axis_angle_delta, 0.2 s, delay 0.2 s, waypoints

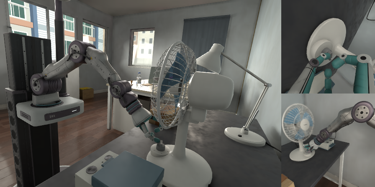R 655 76 65, 70 9 -71, 71 -22 67, 9, tips 0 -1 123, 14 8 91, -14 8 91. Camera 833 -365 326, -50 84 -20, 85 52 7

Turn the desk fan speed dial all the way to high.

position: 1.0 0.7 0.0; rotation: 0.46 -0.80 0.39 0.7; gripper: 0.7; thumb: 0.0 0.1 0.0; index: 0.0 0.0 0.0; middle: 0.0 0.0 0.0
